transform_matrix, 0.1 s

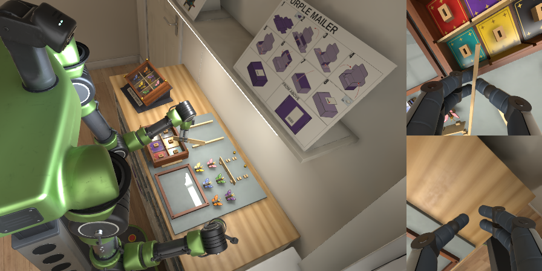R 413 -257 909, 1 0 -100, -70 -71 -1, 14, tips 0 -16 146, 12 15 147, -12 15 147. L 513 275 913, -8 -11 -99, 53 84 -13, 0, tips 0 8 145, 12 -7 146, -12 -7 147. Base. Camera 108 -543 1982, 36 56 -75, 90 -42 11
right matrix: 0.713 -0.701 0.006 0.413 -0.701 -0.713 0.003 -0.257 0.002 -0.007 -1.000 0.909; gripper: 0.014; thumb: 0.000 -0.016 0.146; index: 0.012 0.015 0.147; middle: -0.012 0.015 0.147
left matrix: -0.844 0.531 -0.077 0.513 0.537 0.837 -0.108 0.275 0.007 -0.132 -0.991 0.913; gripper: 0.000; thumb: 0.000 0.008 0.145; index: 0.012 -0.007 0.146; middle: -0.012 -0.007 0.147
base: 0.000 0.000 0.000

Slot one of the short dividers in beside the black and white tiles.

right index: 0.012 0.014 0.147; middle: -0.012 0.014 0.147
left matrix: -0.937 0.344 -0.063 0.470 0.350 0.929 -0.118 0.314 0.018 -0.133 -0.991 0.912; thumb: 0.000 -0.013 0.133; index: 0.012 0.009 0.139; middle: -0.012 0.012 0.137
